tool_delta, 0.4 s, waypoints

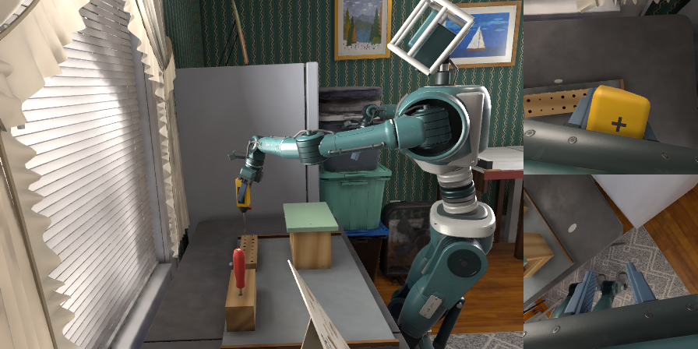R 397 332 1645, -34 93 -12, 37 25 90, 44. L -88 403 1356, -35 93 11, 30 1 95, 42. Base. Camera 1351, -1 23 97, 100 4 0

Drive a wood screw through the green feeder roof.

R500500500 L515501442500500499490 B500500500
